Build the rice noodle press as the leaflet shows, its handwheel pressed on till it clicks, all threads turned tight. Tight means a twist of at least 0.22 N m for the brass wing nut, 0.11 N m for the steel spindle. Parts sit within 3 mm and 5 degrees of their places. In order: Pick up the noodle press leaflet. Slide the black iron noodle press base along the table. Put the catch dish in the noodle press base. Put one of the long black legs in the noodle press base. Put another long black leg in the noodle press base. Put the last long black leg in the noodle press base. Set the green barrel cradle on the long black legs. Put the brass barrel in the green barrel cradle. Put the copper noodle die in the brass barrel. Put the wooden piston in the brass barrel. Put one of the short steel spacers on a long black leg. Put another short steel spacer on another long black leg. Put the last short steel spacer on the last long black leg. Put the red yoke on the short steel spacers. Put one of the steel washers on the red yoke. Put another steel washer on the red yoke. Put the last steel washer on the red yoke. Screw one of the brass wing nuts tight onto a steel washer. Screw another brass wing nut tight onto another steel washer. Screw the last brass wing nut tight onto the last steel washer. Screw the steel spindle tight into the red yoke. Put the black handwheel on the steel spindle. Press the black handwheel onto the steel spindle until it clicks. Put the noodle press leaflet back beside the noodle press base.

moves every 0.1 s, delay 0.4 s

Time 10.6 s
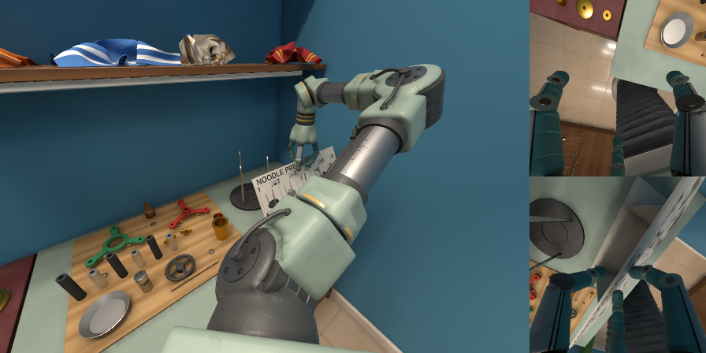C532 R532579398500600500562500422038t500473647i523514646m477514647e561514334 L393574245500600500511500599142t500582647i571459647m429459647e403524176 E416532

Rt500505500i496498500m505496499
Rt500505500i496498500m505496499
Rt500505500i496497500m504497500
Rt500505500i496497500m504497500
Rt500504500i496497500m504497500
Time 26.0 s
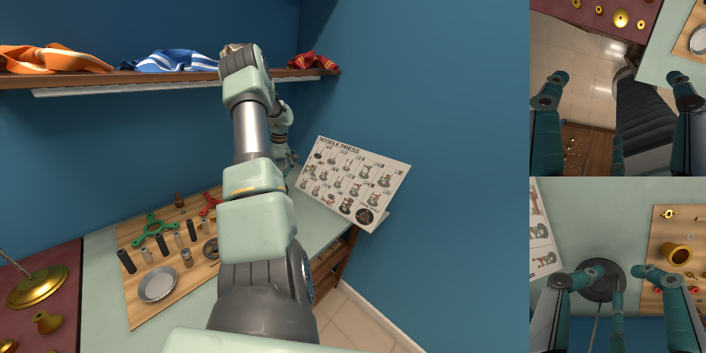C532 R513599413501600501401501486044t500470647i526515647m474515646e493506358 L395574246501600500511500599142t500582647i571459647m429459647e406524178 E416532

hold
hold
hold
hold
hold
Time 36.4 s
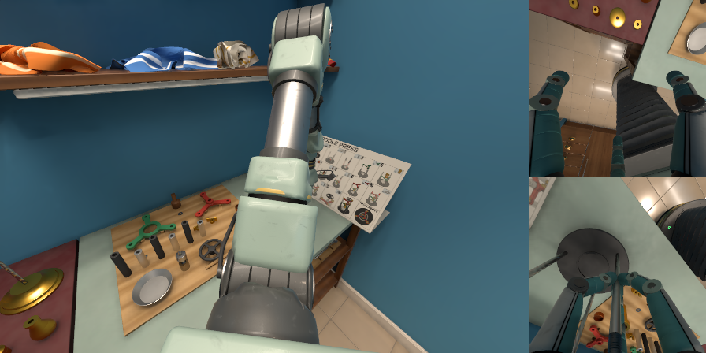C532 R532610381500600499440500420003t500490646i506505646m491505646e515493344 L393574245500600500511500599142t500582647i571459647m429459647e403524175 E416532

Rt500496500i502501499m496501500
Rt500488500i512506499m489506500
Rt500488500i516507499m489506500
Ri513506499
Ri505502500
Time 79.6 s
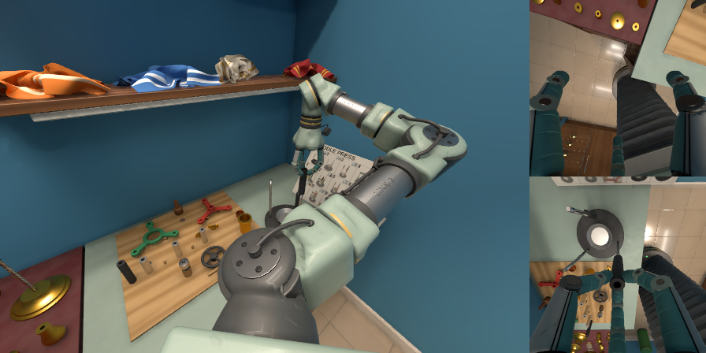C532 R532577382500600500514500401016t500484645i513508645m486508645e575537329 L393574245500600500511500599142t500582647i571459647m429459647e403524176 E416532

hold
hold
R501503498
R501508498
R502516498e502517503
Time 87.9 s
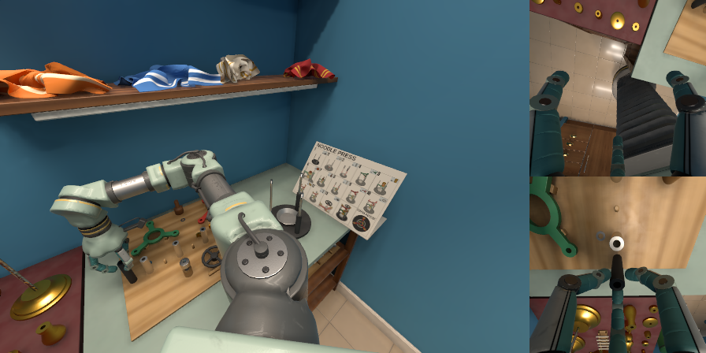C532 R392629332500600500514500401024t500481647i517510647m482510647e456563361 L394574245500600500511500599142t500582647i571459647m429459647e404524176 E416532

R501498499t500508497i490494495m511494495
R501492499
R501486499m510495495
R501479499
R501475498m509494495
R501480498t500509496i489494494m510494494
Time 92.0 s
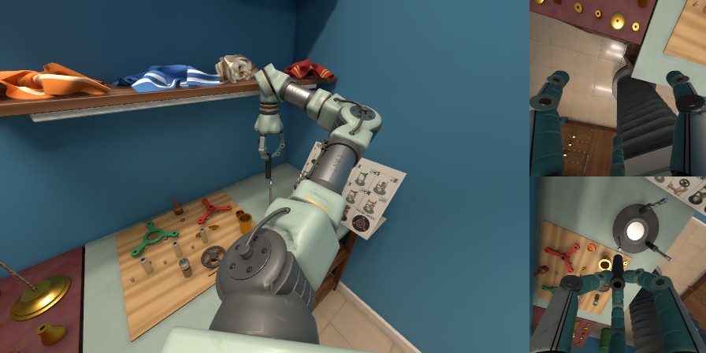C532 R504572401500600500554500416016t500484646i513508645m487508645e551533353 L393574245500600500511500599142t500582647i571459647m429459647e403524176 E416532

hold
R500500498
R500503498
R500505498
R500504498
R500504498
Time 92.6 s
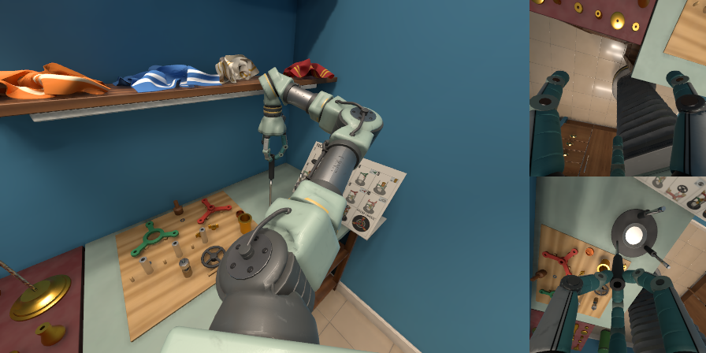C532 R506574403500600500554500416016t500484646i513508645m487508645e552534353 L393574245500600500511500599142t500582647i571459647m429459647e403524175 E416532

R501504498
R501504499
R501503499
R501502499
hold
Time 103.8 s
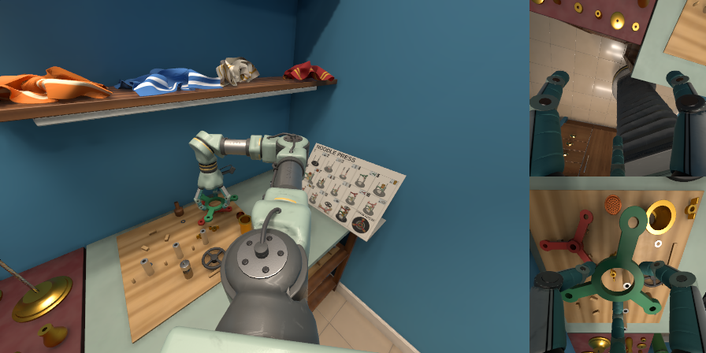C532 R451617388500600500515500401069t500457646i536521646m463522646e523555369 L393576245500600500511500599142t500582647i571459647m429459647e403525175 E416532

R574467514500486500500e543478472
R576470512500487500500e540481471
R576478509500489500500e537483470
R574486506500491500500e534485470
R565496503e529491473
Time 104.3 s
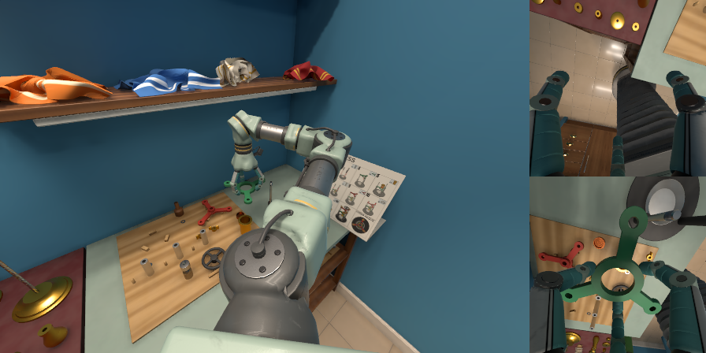C532 R484602396500600500540500409069t500457646i536521646m463522646e545548360 L393576245500600500511500599142t500582647i571459647m429459647e403525175 E416532

R555502501501497499500e523497478
R538509499
R524511498
R512509498
R505503498500500500500
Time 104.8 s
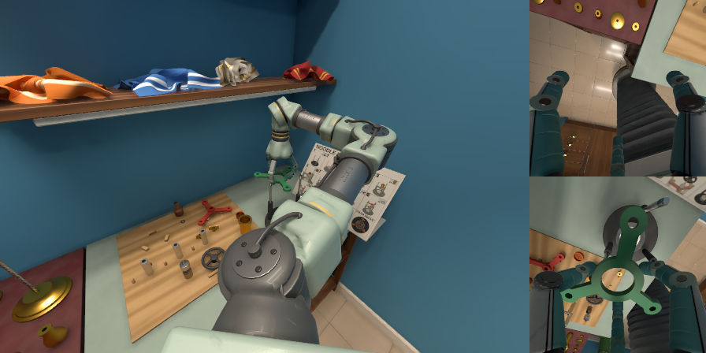C532 R515594400499600500554500416069t500457646i536521646m463522646e561542347 L393576245500600500511500599142t500582647i571459647m429459647e403525175 E416532

hold
hold
hold
hold
R501500499
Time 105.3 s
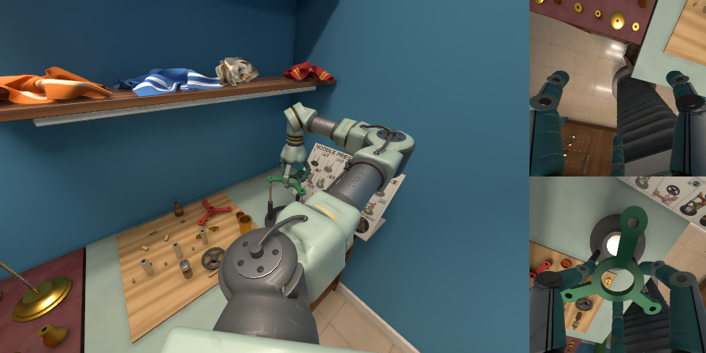C532 R525598400500600500555500416069t500457646i536521646m463522646e566543342 L393576245500600500511500599142t500582647i571459647m429459647e403525175 E416532

R500503499
R500506499
R500506499
R501504499
hold
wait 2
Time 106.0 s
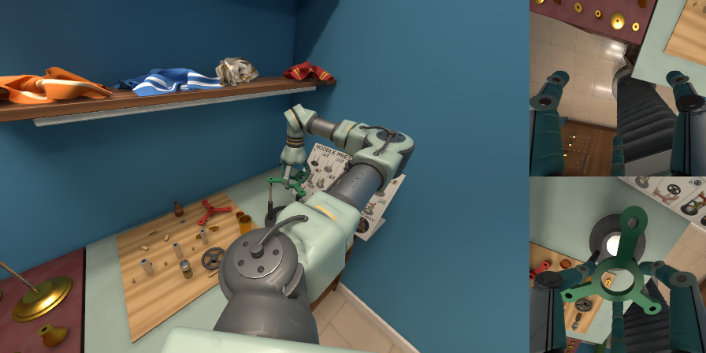C532 R525599400500600500555500416069t500457646i536521646m463522646e566544342 L393576245500600500511500599142t500582647i571459647m429459647e403525175 E416532

R500502498
R500507498
R500510498
R501509499
R501505498
hold
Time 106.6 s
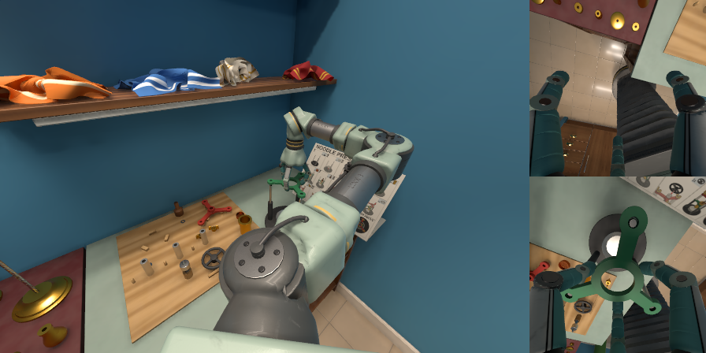C532 R525601400500600500555500416069t500457646i536521646m463522646e566545343 L393576245500600500511500599142t500582647i571459647m429459647e403525175 E416532

R501498498
hold
hold
R501505499
R501514499500499500500
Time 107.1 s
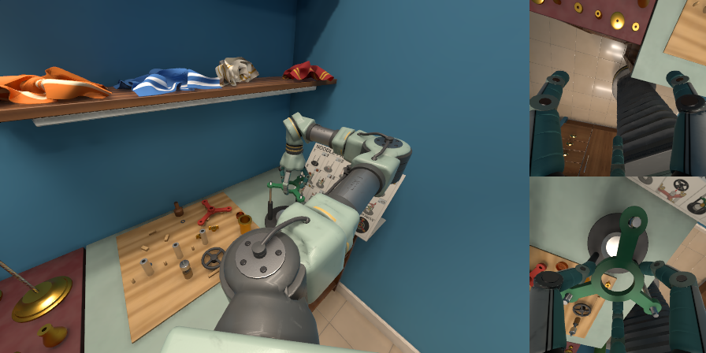C532 R525605400500600500555500416069t500457646i536521646m463522646e567547343 L393576245500600500511500599142t500582647i571459647m429459647e403525175 E416532

R501527499e500520502
R501534499e499526504
R501538499
R501536499
R501530498
R501521498
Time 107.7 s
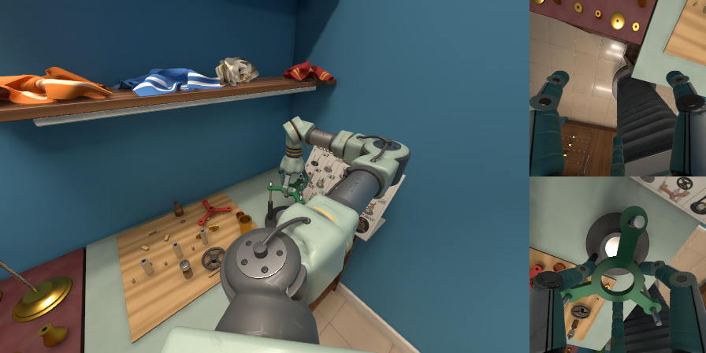C532 R525610400500600500555500417069t500457646i536521646m463522646e567550343 L393576245500600500511500599142t500582647i571459647m429459647e403525175 E416532

R500510498
hold
hold
R501498499
hold
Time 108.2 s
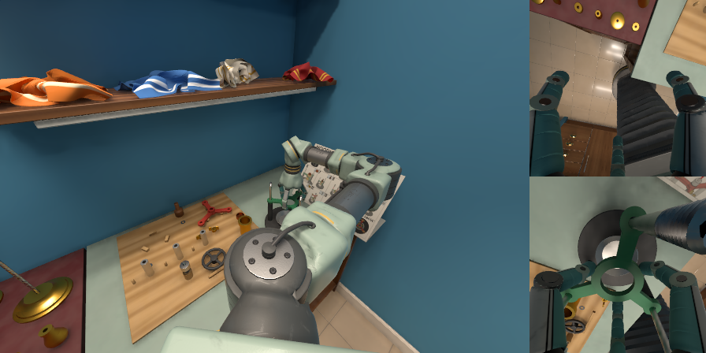C532 R525626400500600500555500417069t500457646i536521646m463521646e567560343 L393577245500600500511500599142t500582647i571459647m429459647e402526175 E416532

R501499499t500513498i483491496m517489496
Rt500504499i494497499m506496499
Rt500499500i501500500m499500500
Rt500498500i502501500m498501500
Rt500497500i503502500m498502500
Rt500496500i503502500m497502500
Rt500493500i506504500m494503500
Rt500495500
Rm497502500
hold
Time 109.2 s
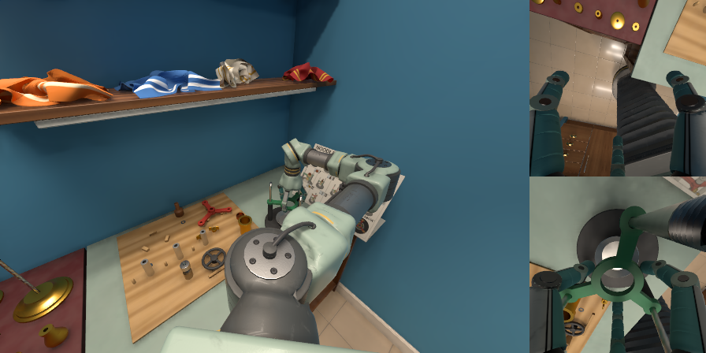C532 R525627400500600500555500417075t500454646i539522646m461523646e567561343 L393577245500600500511500599142t500582647i571459647m429459647e402526176 E416532

R501496499t500505500i496497500m504498500
R501485499
R498471499t500505500i496497500m504497500e499487503
R489459500t500505500i494497500m506496500
R477455500t500516498i481489496m520489496
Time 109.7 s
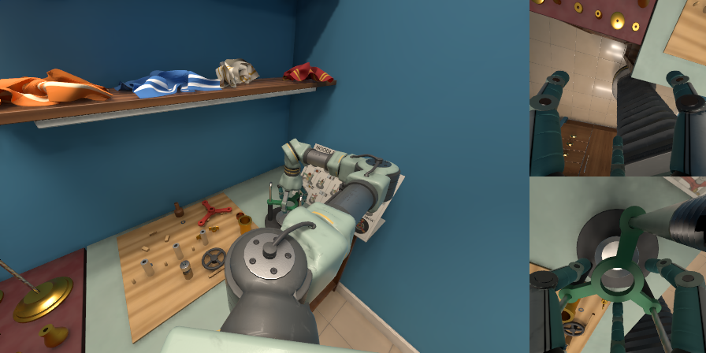C532 R525628400500600500555500417087t500448646i544526646m456526646e567561343 L393577245500600500511500599142t500582647i571459647m429459647e402526176 E416532

R460460498t500505500i494496500m506496500
R446471493t500496501i505503501m495503501e474488523
R433488484e470500526
R428503476e469512526
R429519470e467519526
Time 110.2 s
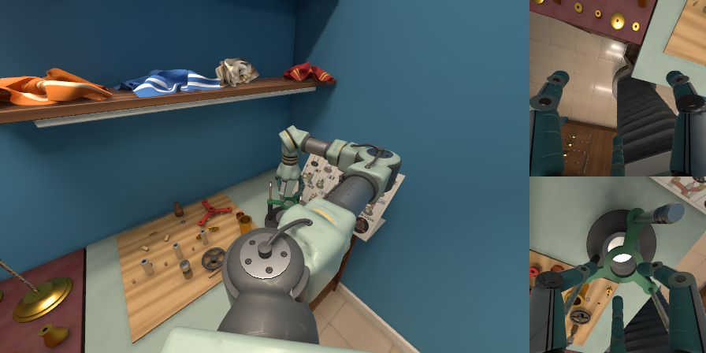C532 R521614401500600500555500417055t500463645i530518645m470517645e565555345 L393577245500600500511500599142t500582647i571459647m429459647e402526176 E416532

R436530468e467523524 Le500500501
R449538472e470523519
R462539477e477521514
R477535485
R489528491
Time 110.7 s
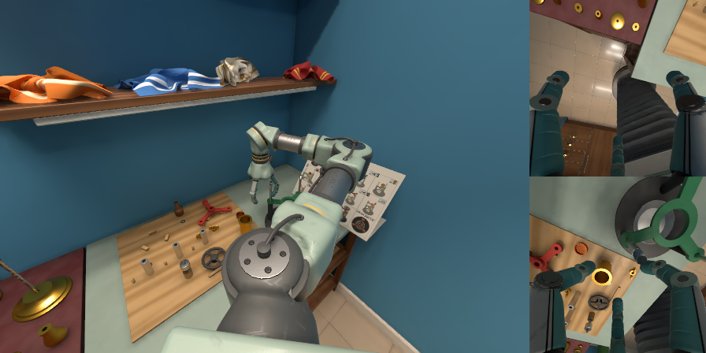C532 R493612393500600500555500417073t500455647i539522647m461522647e554554355 L393576245500600500511500599142t500582647i571459647m429459647e403525176 E416532

R497516496
hold
R501500499
hold
hold
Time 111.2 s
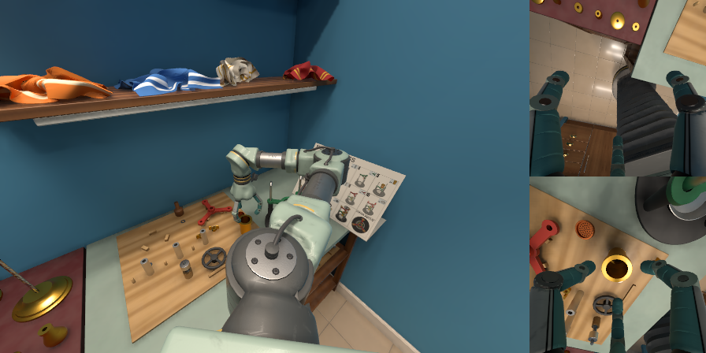C532 R480628386501600500555500417074t500455647i539523647m461522647e545562360 L393576245500600500511500599142t500582647i571459647m429459647e403525175 E416532

R501508500
R501517500
R500522499
R500519499
R500512499
R501505499
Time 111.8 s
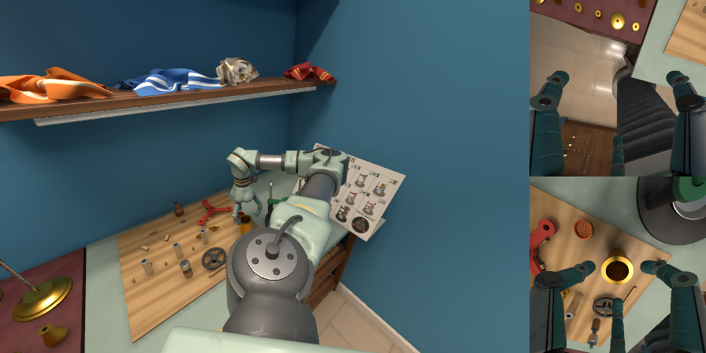C532 R479630386500600500555500417074t500455647i539523647m461522647e545563360 L393576245500600500511500599142t500582647i571459647m429459647e403525176 E416532

hold
Rt500505500i496498500m504498500
Rt500512500i490494500m510494500
Rt500505499i494497499m506497499
Rt500502500i498499500m502499500
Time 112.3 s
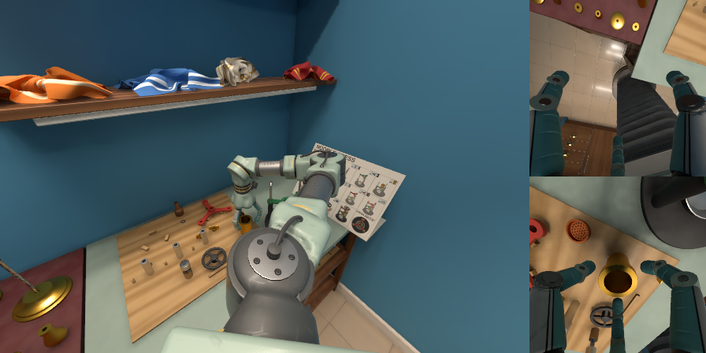C532 R479637386500600500555500417074t500455647i539523647m461522647e544564361 L393576245500600500511500599142t500582647i571459647m429459647e403525175 E416532

Rt500502500i499499500m501499500
Rt500509498i491495498m509495498
Rt500503500i498498500m503498500
Rt500504499i496498499m504498499
Rt500510498i489494497m511494497
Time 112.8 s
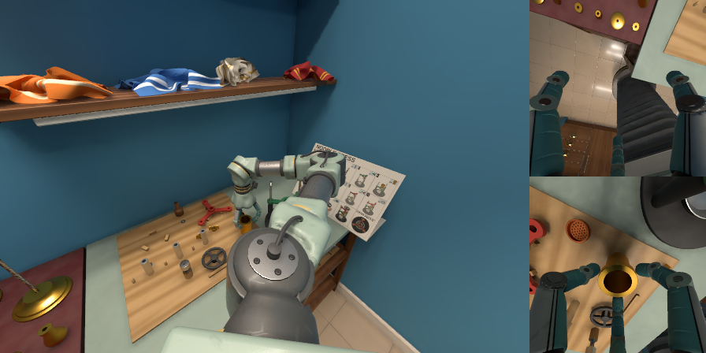C532 R479637386500600500555500417059t500463647i532519646m467519646e544564361 L393576245500600500511500599142t500582647i571459647m429459647e403525175 E416532

Rt500516495i482489493m518489493
Ri481489493m518489493
R501494499i482489493
R501489499e500501500
R501482499m518490493
R500479499
R500482498
R501488498
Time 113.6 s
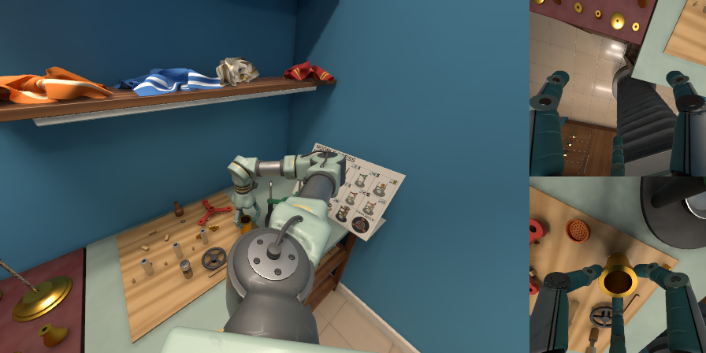C532 R479637386500600500555500417052t500467646i530517646m470517646e544564361 L393576245500600500511500599142t500582647i571459647m429459647e403525175 E416532

hold
R501497499
hold
hold
hold
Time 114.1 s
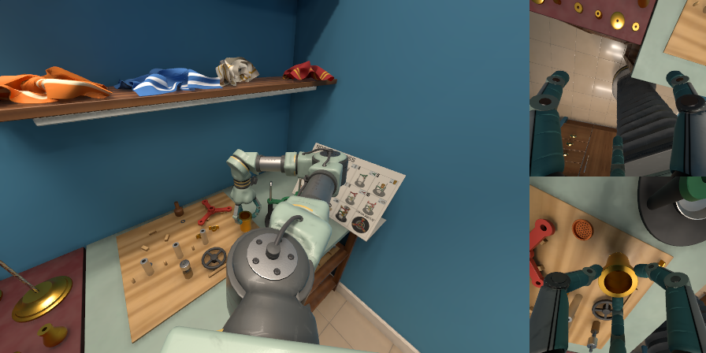C532 R479631386500600500555500417052t500467646i530517646m470517646e545563360 L393576245500600500511500599142t500582647i571459647m429459647e403525175 E416532

R508487500
R515474501
R527457503
R534446504e523480487
R541437505e525475483 Le500499503
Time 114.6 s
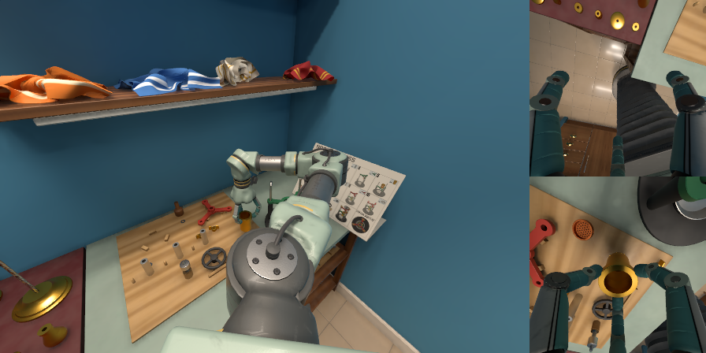C532 R479631386500600500555500417052t500467646i530517646m470517646e545563360 L393576245500600500511500599142t500582647i571459647m429459647e403525175 E416532

R544432506
R546430508
R547431509
R546435511e515460480
R546442512
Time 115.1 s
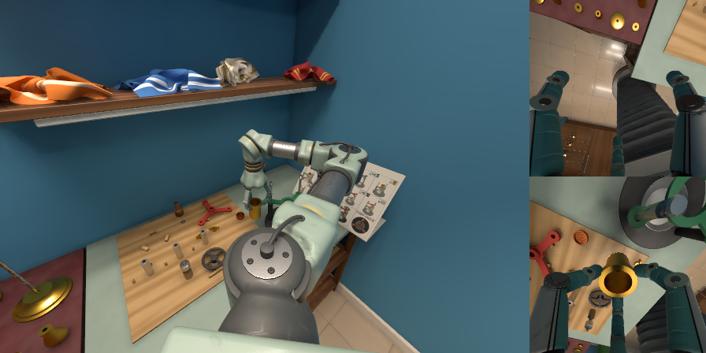C532 R491613388500600500555500417052t500467646i530517646m470517646e553557355 L393576245500600500511500599142t500582647i571459647m429459647e403525175 E416532

R542455514
R539469515
R533491516
R529511515
R524533513
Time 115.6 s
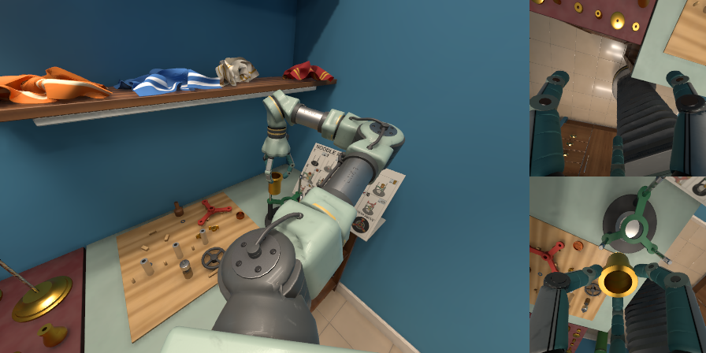C532 R510586392500600500555500417052t500467646i530517646m470517646e562540346 L393576245500600500511500599142t500582647i571459647m429459647e403525175 E416532

R519547510e507533503
R512552506
R507547502
R503536500
R501524499
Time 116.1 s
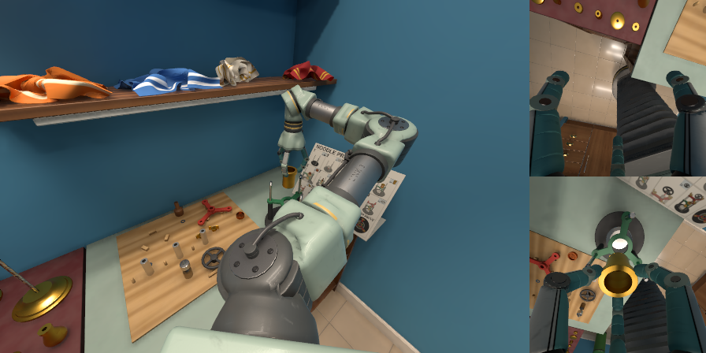C532 R522585399500600500555500417052t500467646i530517646m470517646e564536343 L393576245500600500511500599142t500582647i571459647m429459647e403525176 E416532

R501512499
hold
hold
hold
hold
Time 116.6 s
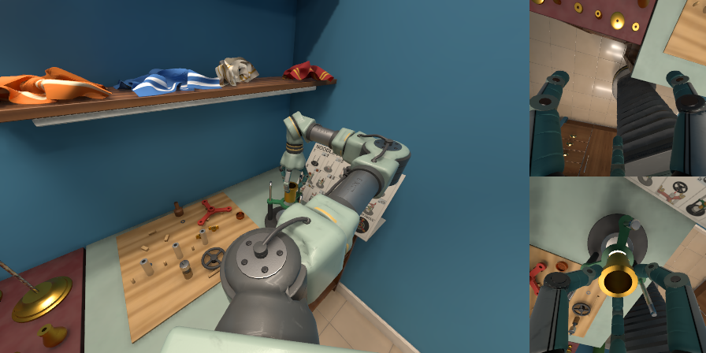C532 R525606400500600500555500417052t500467646i530517646m470517646e567549343 L393576245500600500511500599142t500582647i571459647m429459647e403525175 E416532

R500499498
R500502497
R500504497
R500504498
R500504499
R501503499
R501502498
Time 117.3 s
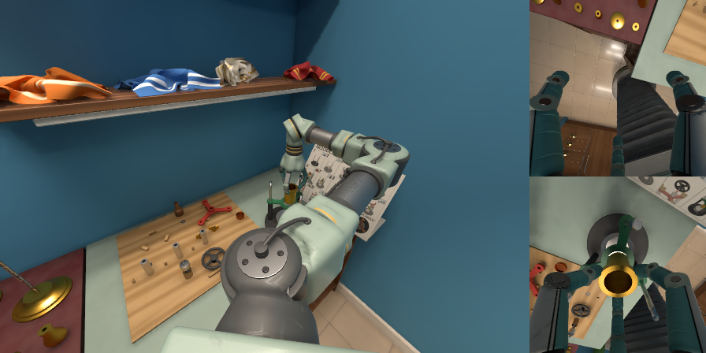C532 R525607400500600500555500417052t500467646i530517646m470517646e567550343 L393576245500600500511500599142t500582647i571459647m429459647e403525175 E416532

hold
hold
hold
R501502499
R501507499
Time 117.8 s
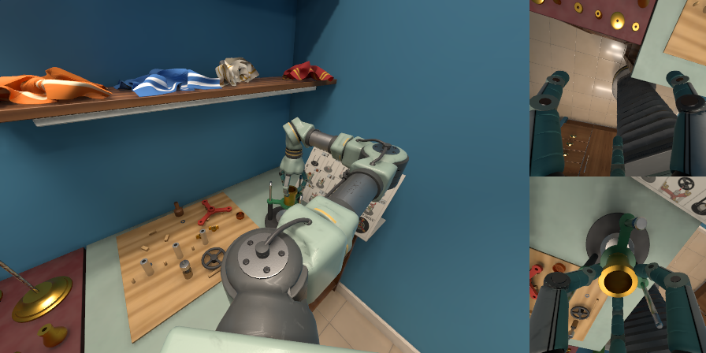C532 R525609400500600500555500417052t500467646i530517646m470517646e567551343 L393576245500600500511500599142t500582647i571459647m429459647e403525175 E416532

R501513499i482490493
R500517499e499515502
R500521499e499518502
R500523499
R501520499
R501515499
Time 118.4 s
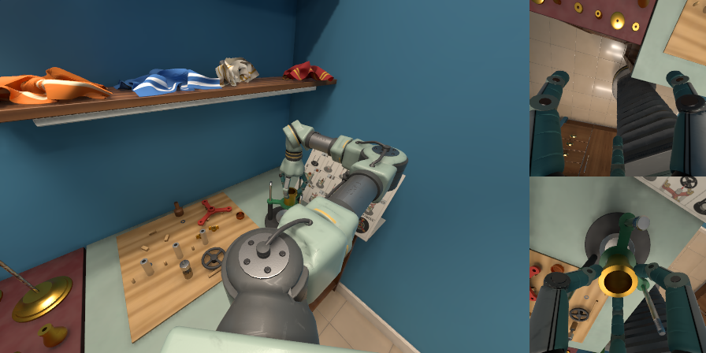C532 R525612400500600500555500417052t500467646i530517646m470517646e567553343 L393576245500600500511500599142t500582647i571459647m429459647e403525175 E416532

R501507499
hold
R501499498
R501498498
hold
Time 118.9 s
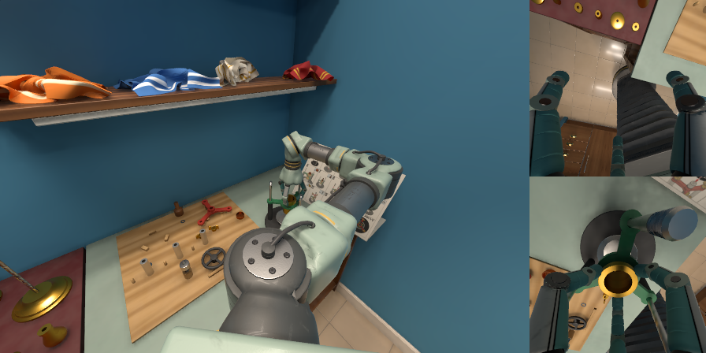C532 R525622400500600500555500417052t500467646i530517646m470517646e567559343 L393576245500600500511500599142t500582647i571459647m429459647e403525175 E416532

Rt500511496i486492495m514492495
R501499499t500504499i495497499m505497499
Rt500499500i501500500m499500500
Rt500498500i502501500m498501500
Rt500497500i503502500m497502500
Rt500496500i503502500m497502500
Rt500494500i506503500m494504500
Ri506504500m494504500
Ri503502501m495503501
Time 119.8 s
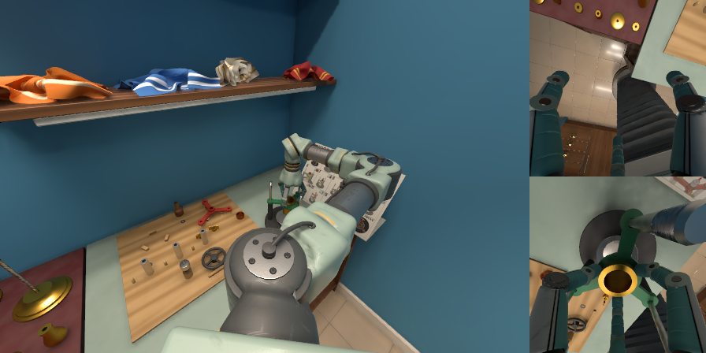C532 R525623400500600500555500417055t500465647i531518646m469518646e567560343 L393576245500600500511500599142t500582647i571459647m429459647e403525176 E416532

Rm499500500
R501496498t500504500i497498500m503498500
R500486499t500505500i496497500m504498500
R498475499t500505500i496497500m504498500
R490468501t500504500i496497500m504498500
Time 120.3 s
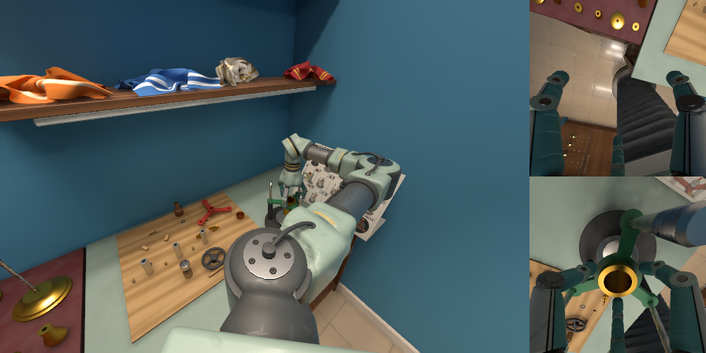C532 R525623400500600500555500417070t500458647i537522647m462522647e567560343 L393576245500600500511500599142t500582647i571459647m429459647e403525176 E416532

R479468504i496498500m504498500e486487514
R462477509t500504499i495497499m505497499
R448488515t500512497i486492495m514492496
R437505520t500499500i500501500m501500500
R432518523i504502501e446513540
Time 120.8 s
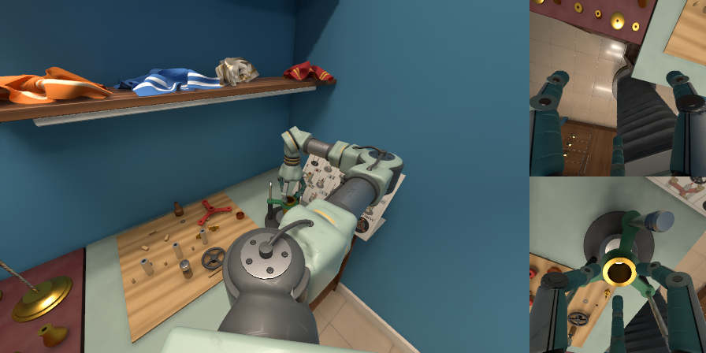C532 R523616401500600500555500417058t500464647i532518647m467519646e566556344 L393576245500600500511500599142t500582647i571459647m429459647e403525176 E416532

R431530518m494503502
R431537511
R437542501
R443545495
R455545492e464515513
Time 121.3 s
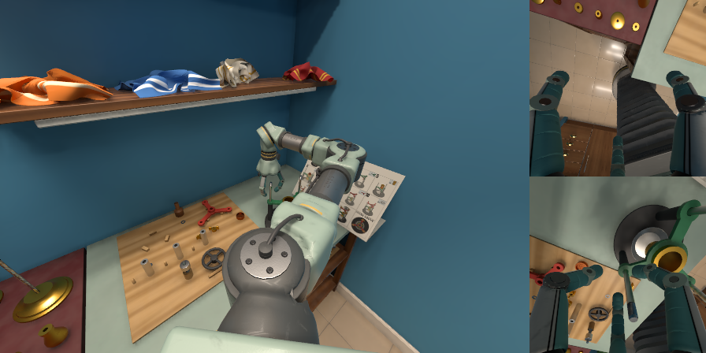C532 R500616408500600499555499417051t500466646i529516646m472517646e552556356 L393577245500600500511500599142t500582647i571459647m429459647e403525176 E416532

R466541492
R480534494
R489525495
R497515497
hold
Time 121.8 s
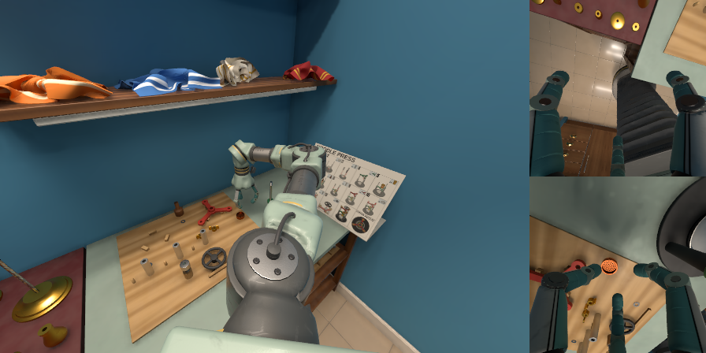C532 R475634409501600500555499417054t500465646i530517646m470517646e532562366 L393576245500600500511500599142t500582647i571459647m429459647e403525175 E416532

hold
hold
R501507499
R501516499
R501521499
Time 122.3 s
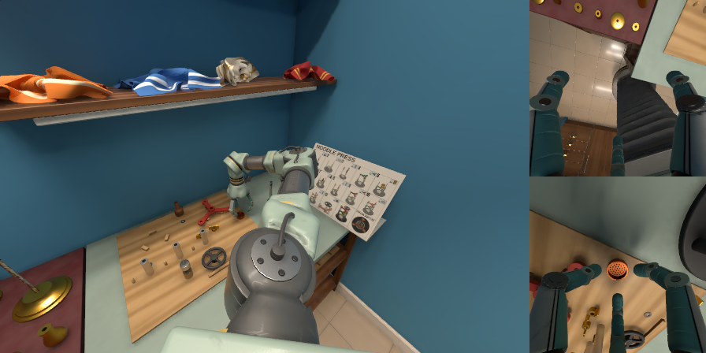C532 R471643408500600500555500417054t500465646i530517646m470517646e526564368 L393576245500600500511500599142t500582647i571459647m429459647e403525175 E416532

R501518499
R501511499
hold
hold
Rt500503500i497499500m503498500
Rt500511500i491495500m509495500
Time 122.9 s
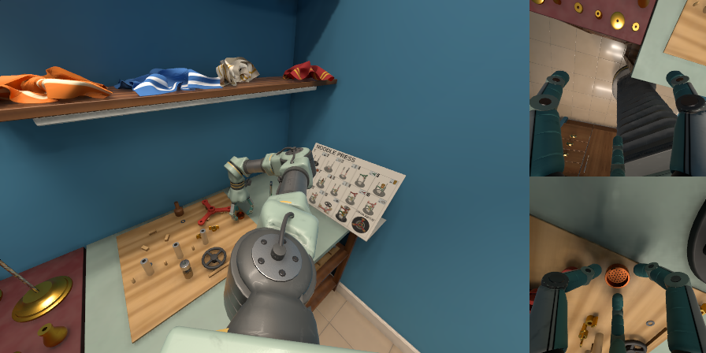C532 R471649408500600500555500417054t500465646i530517646m470517646e524565369 L393576245500600500511500599142t500582647i571459647m429459647e403525175 E416532

Rt500504499i495497499m506497499
Rt500501500i499499500m502499500
Rt500504500i497498500m503498500
Rt500503501i497499501
Rt500504500
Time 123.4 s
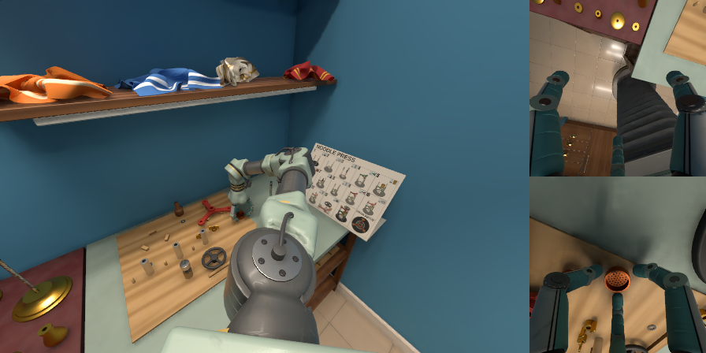C532 R471651408500600500555500417046t500469646i527516646m473515647e524565369 L393576245500600500511500599142t500582647i571459647m429459647e403525175 E416532

Rt500503499i496498498m505497498
Rt500510496i488493494m513492494
Rt500516493i480489490m521488489
Rt500513494i484491492m518490491
R500494499t500510496i488493495m514492494
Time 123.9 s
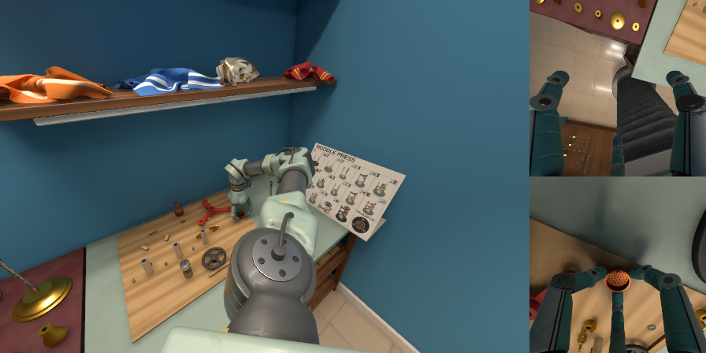C532 R471651408500600500555500417037t500474647i523513647m477513647e524565369 L393576245500600500511500599142t500582647i571459647m429459647e403525175 E416532

R500489499
R501483499e503501499
R501480498
R501483498
hold
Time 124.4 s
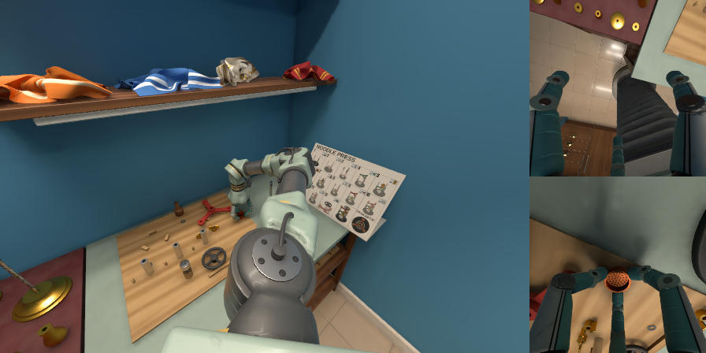C532 R471651408500600500555500417034t500475646i521512645m479513646e524565369 L393576245500600500511500599142t500582647i571459647m429459647e403525175 E416532

hold
Rt500512495i485492493m516490492
Rt500514495i483491492m518489491
R502497500t500515493i481490490m520488489
R509489503
